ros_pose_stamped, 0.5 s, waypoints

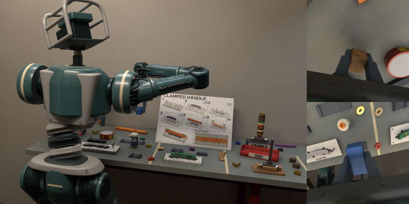R 292 -210 1027, 1 0 -100, 1 -100 0, 30. L 549 90 856, 0 0 -100, -77 -64 1, 29. Base. Camera -1151 -572 1388, 96 20 -21, 21 -98 5
right_pose: {position: {x: 0.2918, y: -0.2102, z: 1.0267}, orientation: {x: 1.000, y: 0.004, z: 0.006, w: 0.000}}
right_gripper: {position: 0.0296}
left_pose: {position: {x: 0.5494, y: 0.0903, z: 0.8565}, orientation: {x: 0.906, y: -0.424, z: -0.001, w: 0.003}}
left_gripper: {position: 0.0288}
base: {forward: 0.0000, left: 0.0000, turn_left: 0.000}

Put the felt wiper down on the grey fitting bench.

right_pose: {position: {x: 0.2918, y: -0.2103, z: 1.0267}, orientation: {x: 1.000, y: 0.004, z: 0.006, w: 0.000}}
right_gripper: {position: 0.0210}
left_pose: {position: {x: 0.5693, y: 0.0913, z: 0.8173}, orientation: {x: 0.934, y: -0.358, z: 0.006, w: 0.002}}
left_gripper: {position: 0.0163}
base: {forward: 0.0000, left: -0.0001, turn_left: 0.000}
